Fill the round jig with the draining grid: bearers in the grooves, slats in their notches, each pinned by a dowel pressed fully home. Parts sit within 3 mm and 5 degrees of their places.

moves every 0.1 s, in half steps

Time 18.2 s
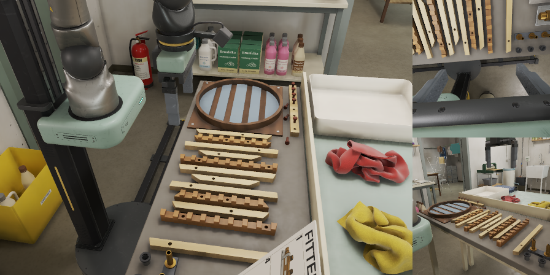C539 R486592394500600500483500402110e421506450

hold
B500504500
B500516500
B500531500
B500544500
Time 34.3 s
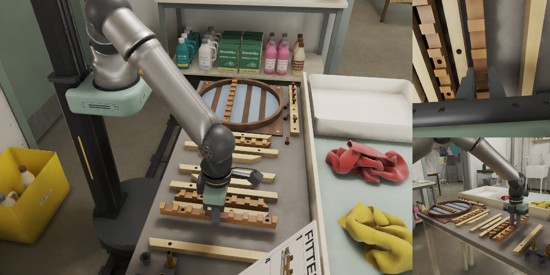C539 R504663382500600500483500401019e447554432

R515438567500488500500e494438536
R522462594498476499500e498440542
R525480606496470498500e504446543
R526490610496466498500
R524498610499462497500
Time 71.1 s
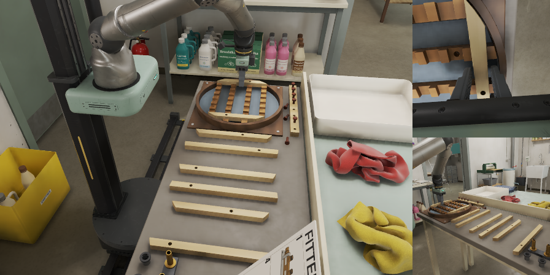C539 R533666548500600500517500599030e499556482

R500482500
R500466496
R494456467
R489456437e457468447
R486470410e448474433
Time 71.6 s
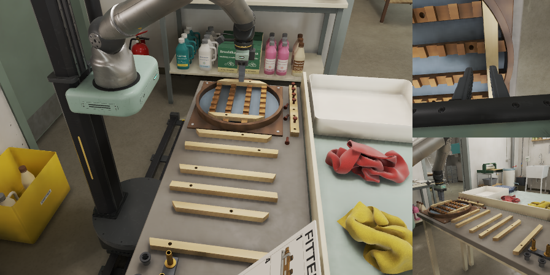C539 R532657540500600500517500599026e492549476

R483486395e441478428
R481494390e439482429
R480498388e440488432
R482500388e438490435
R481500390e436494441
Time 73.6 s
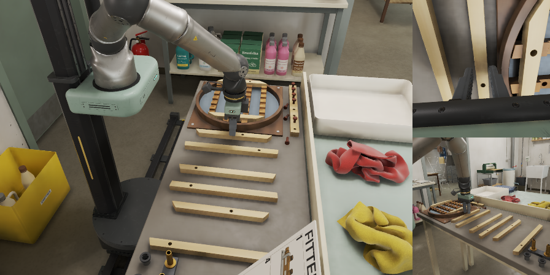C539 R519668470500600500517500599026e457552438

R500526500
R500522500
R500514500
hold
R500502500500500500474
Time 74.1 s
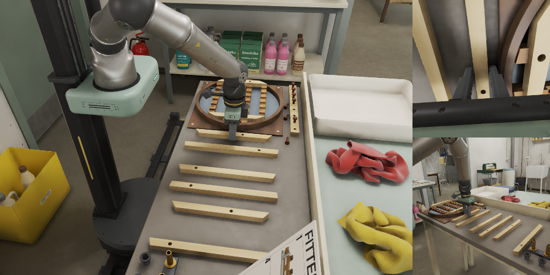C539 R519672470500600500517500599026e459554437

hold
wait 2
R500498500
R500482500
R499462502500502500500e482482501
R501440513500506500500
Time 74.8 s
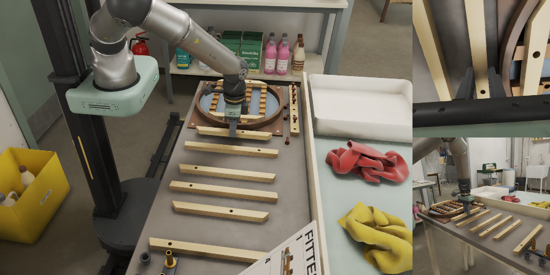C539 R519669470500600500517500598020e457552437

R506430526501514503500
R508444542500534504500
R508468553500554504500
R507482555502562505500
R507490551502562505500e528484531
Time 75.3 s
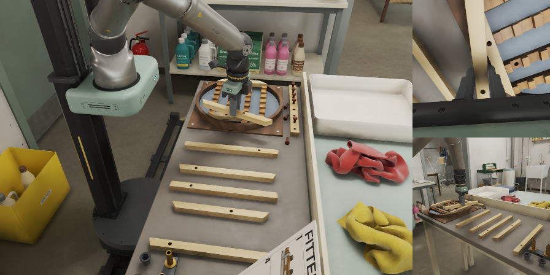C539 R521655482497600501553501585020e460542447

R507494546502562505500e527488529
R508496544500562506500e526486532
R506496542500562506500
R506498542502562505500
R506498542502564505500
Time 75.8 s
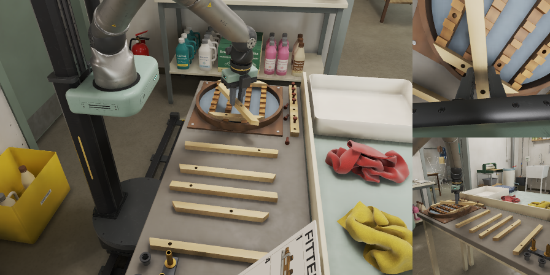C539 R523654493494600504589504545020e467538456

R506500542500564506500
R507498540500562504500
R505498539502562505500
R505500539502564505500e516492528
R507500540500564506500e516490530
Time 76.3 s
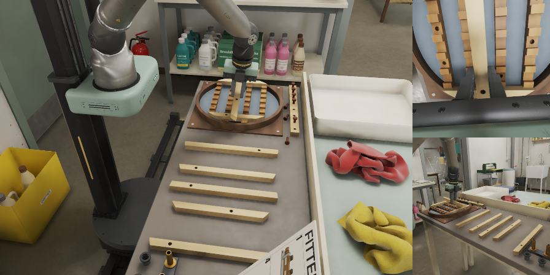C539 R525654505493599510597509478020e472535465

R507500540502562505500
R507500540502562505500
R507498540500562506500
R508500542500564504500
R508500542502564505500
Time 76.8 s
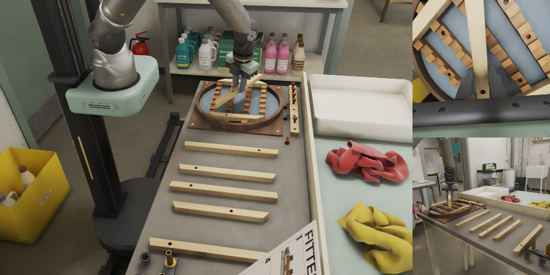C539 R527654516495599514571513431020e476531476

R508502542502562505500
R510502543500562504500
R509502547500562506500
R510506550501562507500
R512510550502560505500
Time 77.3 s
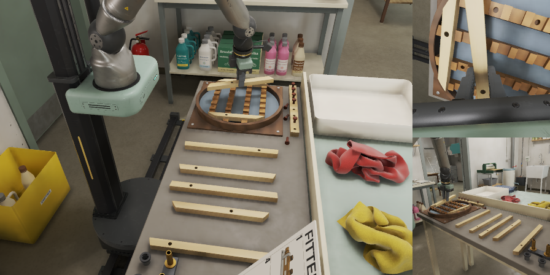C539 R530655530500599517511517402020e479528490

R510516550501550503500
R509522547499534502500
R506528528499518502500
R501528509
R500518500
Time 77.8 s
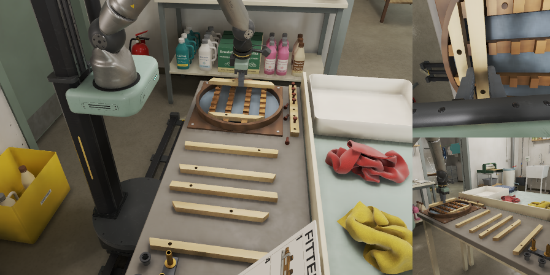C539 R532662539503599517483517403020e485531501

hold
hold
hold
R500502500
R500506500
R501508498
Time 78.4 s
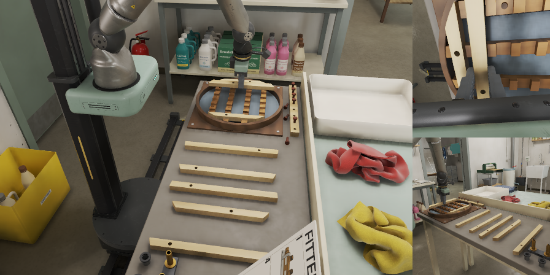C539 R532663539503599517483517403020e486532501

R499506497
R499506497493500501500
R500506500484500502500e505500541
R501508503477500503500
R499508502477500503500
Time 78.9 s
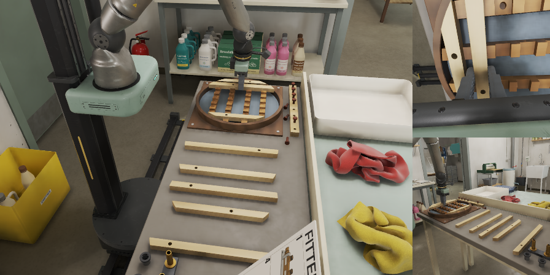C539 R532665539501600506483506402020e487532509

R499504502486500503500
hold
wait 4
R500502500
hold
hold
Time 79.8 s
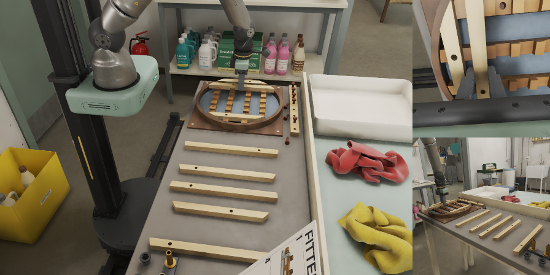C539 R532666539500600500483500401020e487532513

R500504500500500500510
R500504500500500500506
hold
hold
R500488500
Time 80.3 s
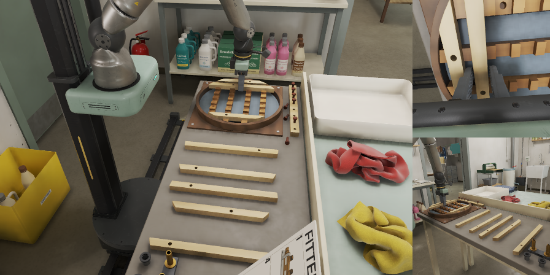C539 R532666539500600500483500401026e487533514

R500470500
R495454481
R491448449
R487456417
R481474395
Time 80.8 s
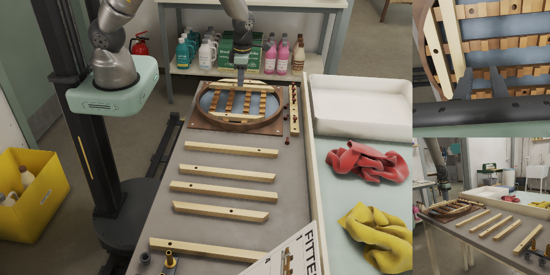C539 R529654525500600500483500401026e479525506

R479490385
R480496381
R482498382
R479500383
R479500383e474500437
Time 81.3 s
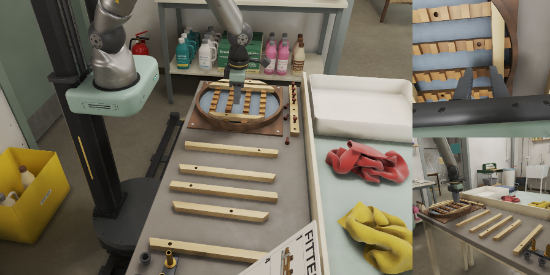C539 R523653492500600500483500401026e471522490

R479500383e474504437
R480502381e474506442
R482502382e476508444
R480500381e476510444
R479500383e475512446
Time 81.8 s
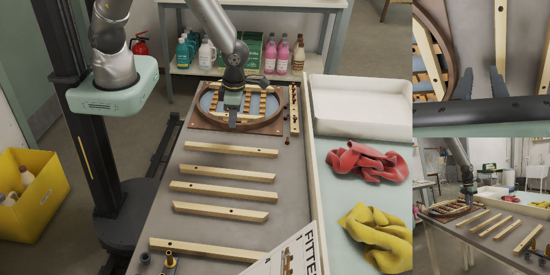C539 R517653459500600500483500401026e463524473

R479500383e475516446
R480500381e475520446
R480500381e477522447
R479500383e477526447
R479500383
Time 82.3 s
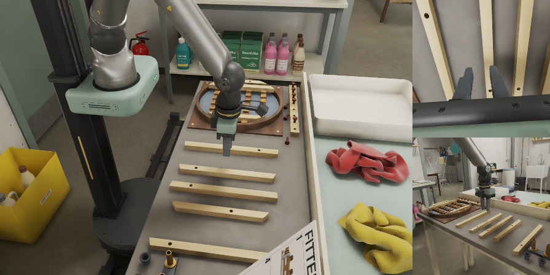C539 R512653426500600500483500401026e456530457

R479502383
R480506381
R481512384
R483522395
R485536416
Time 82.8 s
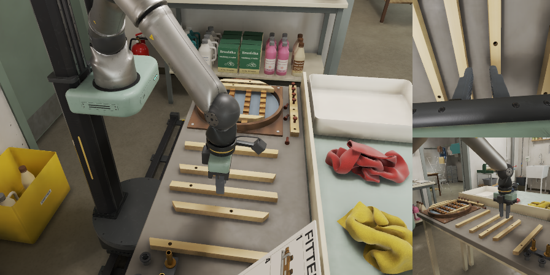C539 R506657395500600501483501401026e452542443

R490544446
R495540476
R500526494
hold
hold
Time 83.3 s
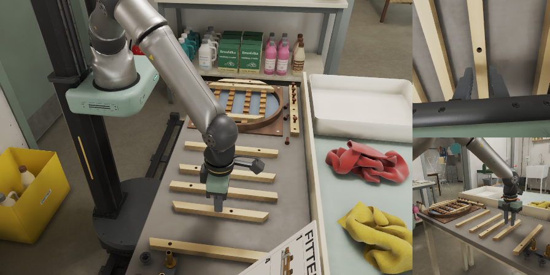C539 R505665390500600500483500401026e453549437

R499500502
hold
R500506500
R500516500
R499526502
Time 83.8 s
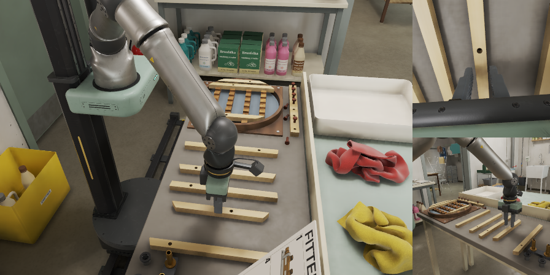C539 R505667390500600500483500401026e454550437

R499530502
R500526500
R500518500
R500508500
R500504500
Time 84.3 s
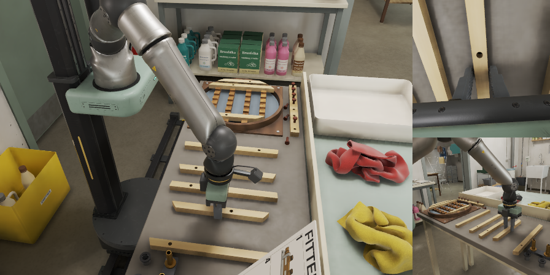C539 R505672390500600500483500401026e455553436

R500502500500500500474
R500500500
hold
hold
R500488500
R500470500
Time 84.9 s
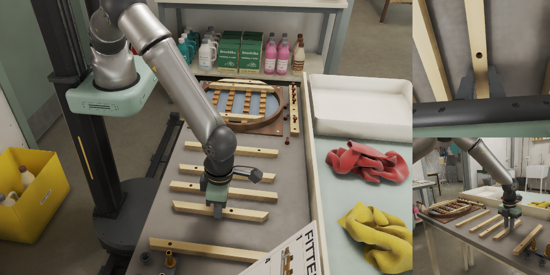C539 R505672390500600500483500401020e455553436

R502446512e483464515
R505426530
R508430558498500499500
R518454592497500501500
R521476611497500503500
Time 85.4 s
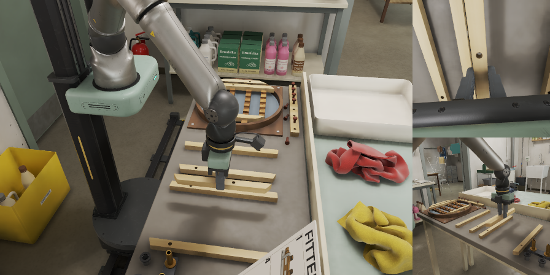C539 R507656403500600498483498401020e453538446

R521490617495500502500
R519496616496500500500
R519498616495500502500
R521500617493500501500
R521500617493500501500
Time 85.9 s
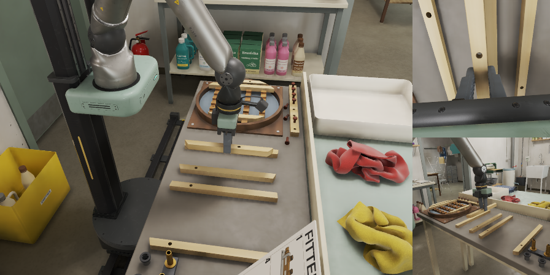C539 R513654436499600492483492402020e461527465

R519498616495500502500e527480565
R521498617495500502500e525484565
R521500617493500501500
R521500615493500501500
R520502614496500500500
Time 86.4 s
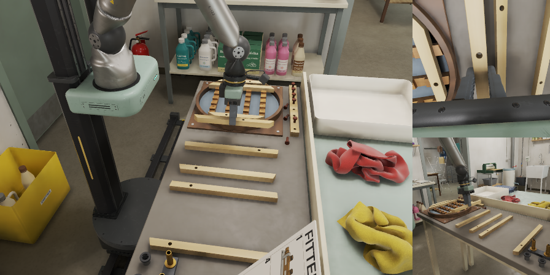C539 R519654468498599486483486403020e469522485

R519506616496500500500
R518512607
R515522593497500501500
R511530563
R506532528
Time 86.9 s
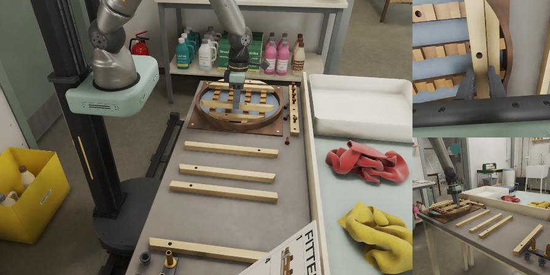C539 R523659495497598482483482403020e478525501

R502524505
R500512500
hold
hold
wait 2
R500504500
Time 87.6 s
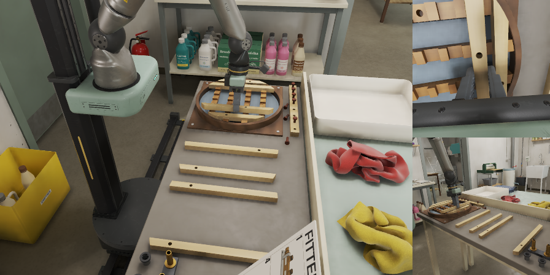C539 R524663496497598483483483403020e480527501

R502508501
R502508501500498500500
R501506503502498501500
R499506502509500499500
R500506500517500496500
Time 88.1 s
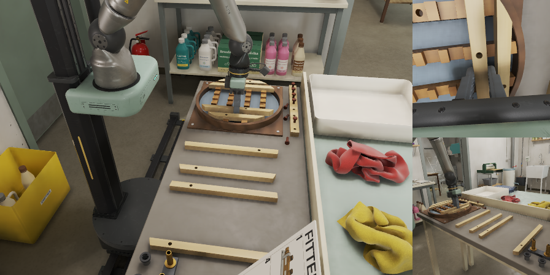C539 R524665496497599486483485402020e481528500

R500508500523500497500
R499508497523500497500
R501504498514500497500
hold
hold
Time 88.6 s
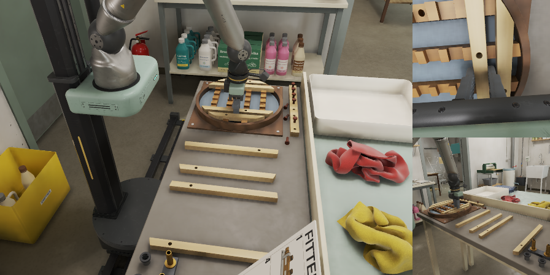C539 R524666496500600500483500401020e479529488

R500502500500500500510
R501502498500500500506
hold
hold
R500496500
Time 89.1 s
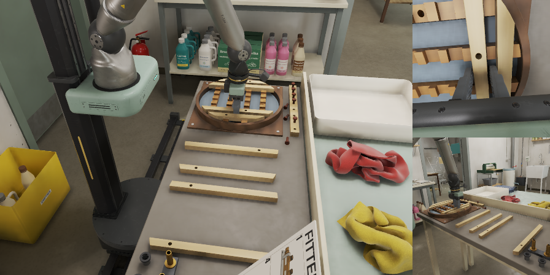C539 R524666496500600500483500401026e479529488

R500480500
R498464495
R491458464e460478472
R487460427
R483472400
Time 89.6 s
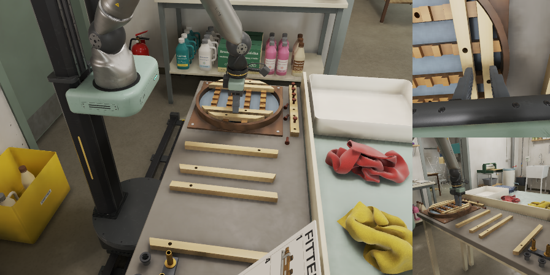C539 R522657487500600500483500401026e471524483

R483486391
R481496384
R479500383
R479502383
R479502383
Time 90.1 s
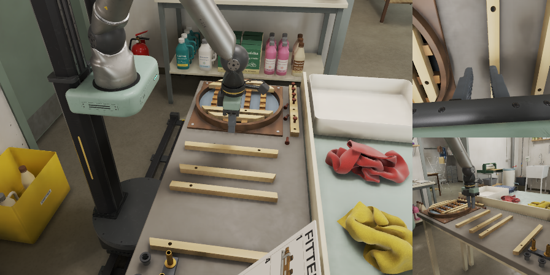C539 R517656459500600500483500401026e462526467

R480506386
R480512388e476528442
R484522402e484532446
R487530423e495532455
R494534458e505526472
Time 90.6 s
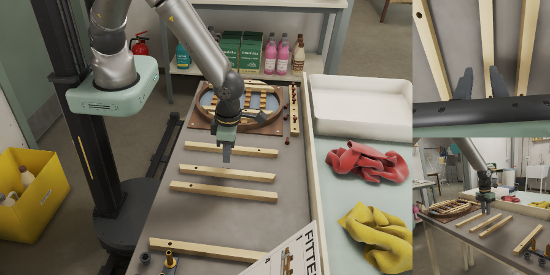C539 R512660427500600501483501401026e457534452

R497532486498502499500e510520487
R501518498
hold
hold
hold
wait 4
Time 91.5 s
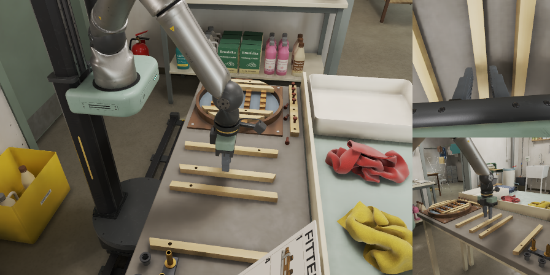C539 R511664425500600500483500402026e458537451

R500510500
R500522500
R502528501
R500528500
R500522500
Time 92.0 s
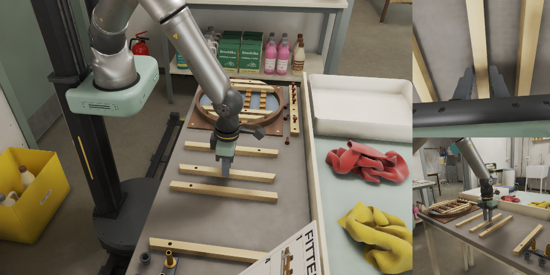C539 R511670426500600500482500402026e461540449

R500514500
hold
R500502500500500500474
hold
hold
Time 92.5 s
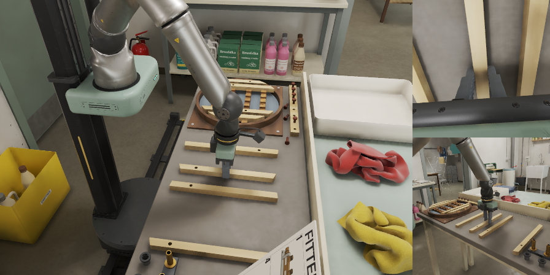C539 R512672426500600500483500402020e462541449

hold
R500498500
R500480500
R500458504
R502436520
R508426542
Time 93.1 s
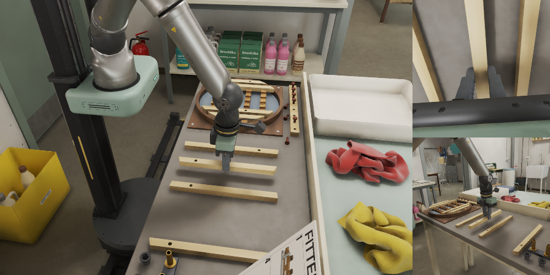C539 R512663427500600500482500402020e459536452

R512440574497500501500
R518466603493500501500
R521484615492498503500
R521492617492500503500e530476569
R519498616493500501500
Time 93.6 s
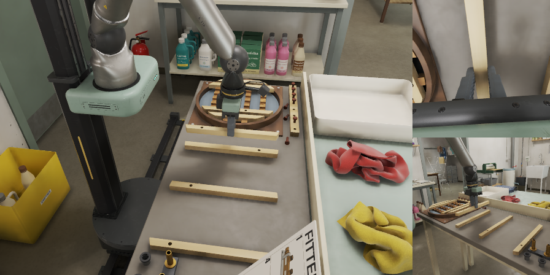C539 R517654455499600494483494402020e463524471

R519500616491500501500
R519500616490500502500
R521500615492500503500
R520504614493500501500
R518508612493500501500
